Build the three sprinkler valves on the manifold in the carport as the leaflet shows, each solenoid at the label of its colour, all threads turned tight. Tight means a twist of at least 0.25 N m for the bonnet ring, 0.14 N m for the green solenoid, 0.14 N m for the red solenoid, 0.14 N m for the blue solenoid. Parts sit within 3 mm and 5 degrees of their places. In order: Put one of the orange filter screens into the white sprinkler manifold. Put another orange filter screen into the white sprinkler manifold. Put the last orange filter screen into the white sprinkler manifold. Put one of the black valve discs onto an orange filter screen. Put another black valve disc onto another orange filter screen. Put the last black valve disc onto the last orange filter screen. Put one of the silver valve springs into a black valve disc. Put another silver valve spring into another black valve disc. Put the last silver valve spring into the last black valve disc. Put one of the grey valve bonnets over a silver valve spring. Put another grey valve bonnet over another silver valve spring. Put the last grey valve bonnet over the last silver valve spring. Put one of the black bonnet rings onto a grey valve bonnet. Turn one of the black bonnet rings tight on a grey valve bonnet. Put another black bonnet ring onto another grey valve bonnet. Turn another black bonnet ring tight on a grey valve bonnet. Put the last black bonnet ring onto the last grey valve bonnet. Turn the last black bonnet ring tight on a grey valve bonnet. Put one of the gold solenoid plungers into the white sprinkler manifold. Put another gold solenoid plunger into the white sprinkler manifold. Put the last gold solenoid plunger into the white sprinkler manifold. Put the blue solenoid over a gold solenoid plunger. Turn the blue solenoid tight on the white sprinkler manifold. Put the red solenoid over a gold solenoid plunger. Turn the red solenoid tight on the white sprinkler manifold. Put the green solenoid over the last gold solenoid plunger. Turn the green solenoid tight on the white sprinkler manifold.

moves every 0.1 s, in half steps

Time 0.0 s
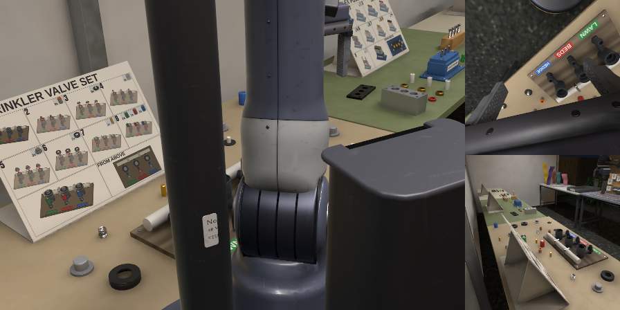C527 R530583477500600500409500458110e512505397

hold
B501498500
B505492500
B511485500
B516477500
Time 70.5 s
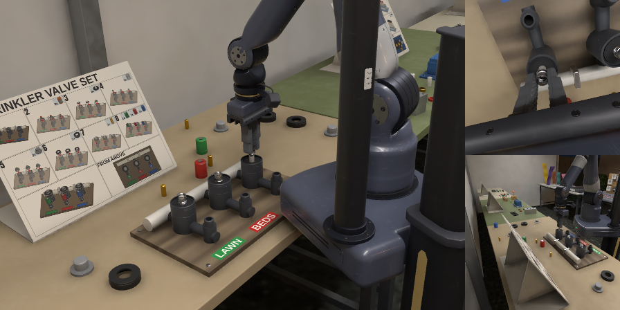C527 R503641527500600500438500422017e540510503

R500510500
R502508500
hold
hold
hold
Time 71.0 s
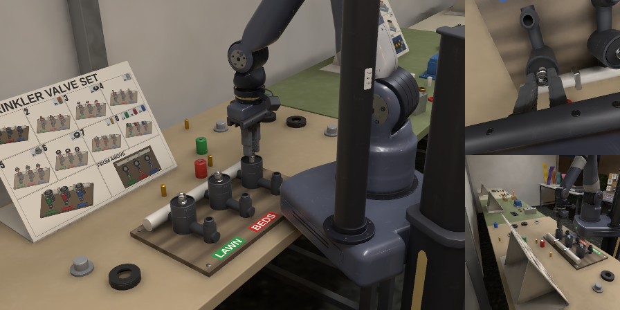C527 R503642527500600500438500422017e539510504

R502506500
R502512500
R500514500
R500510500500500500510
R502504500500500500508
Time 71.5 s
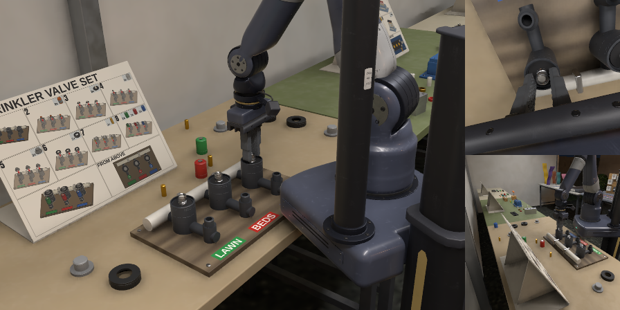C527 R503645527500600500438500422026e536511505

hold
R502500500
R502496500
R502478500
R508460505
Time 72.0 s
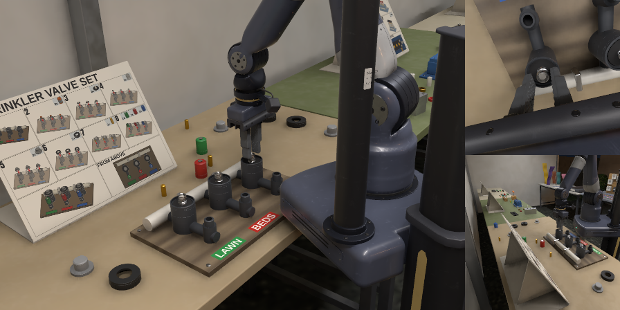C527 R503642527500600500438500422025e538511504

R529464531
R552480560500500500519
R564498578
R569510584
R571518584
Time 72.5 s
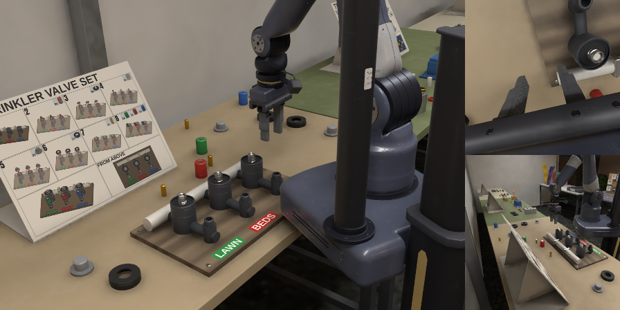C527 R517640545499600499438499422044e546509508

R571520584
R571520584
R573518585502500498481
R571518582
R571518582
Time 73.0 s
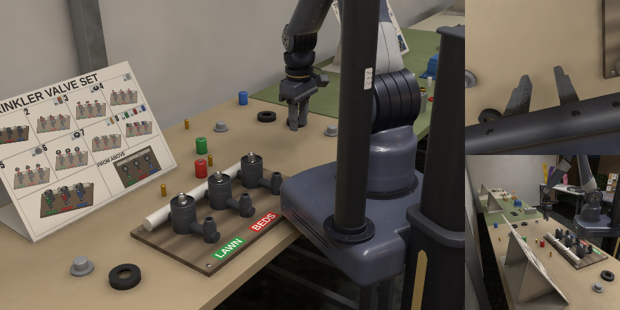C527 R536645568499600499438499422030e551514524

R571520584
R569520582
R569520582
R570518580
R568520580
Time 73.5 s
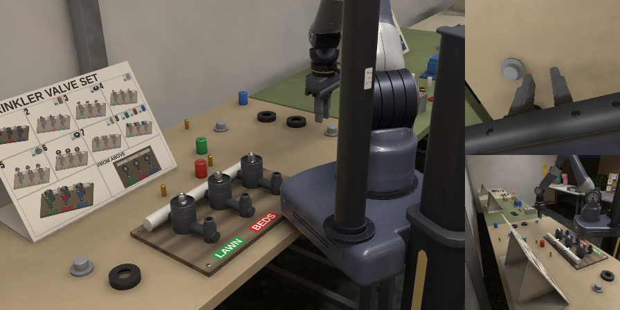C527 R554650591499600500438499422025e559522540

R558522571500500498519
R541526547
R522526523
R507516507502500500500
hold
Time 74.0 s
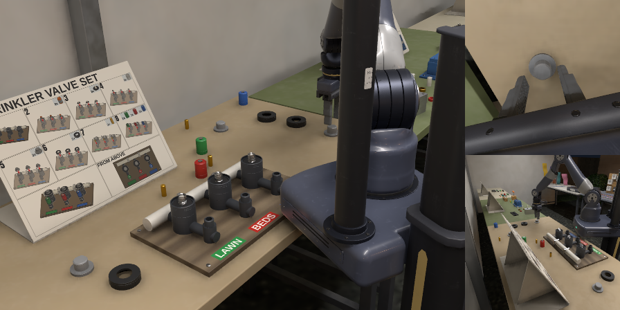C527 R561656600500600500438500422044e563530549

hold
hold
hold
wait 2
R500510500
R500522502
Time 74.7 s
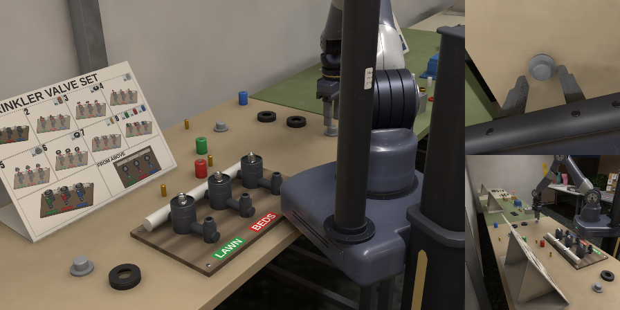C527 R561657600500600500438500422044e563530549

R500528502
R500528500
R500522498
R500514498
R500506498
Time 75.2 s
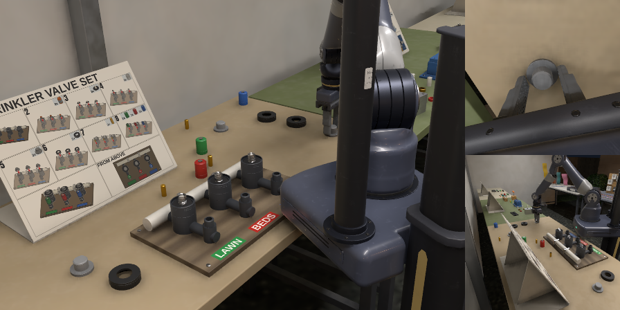C527 R561663600500600500438500422044e563534553

hold
R502500498500500500475
hold
R500498500
hold
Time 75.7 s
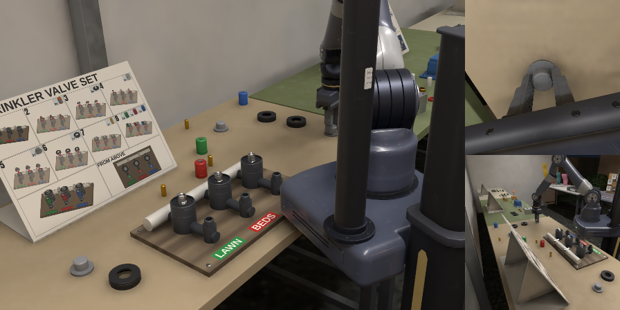C527 R561663601500600500438500422027e563534554

hold
hold
R500496498
R498478496
R493460487
R472456463
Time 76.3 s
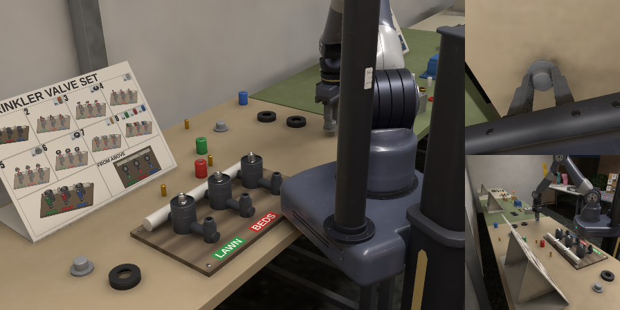C527 R560658599500600500438500422027e563531551

R451460438
R438466425
R433470418
R433472418
R435472418
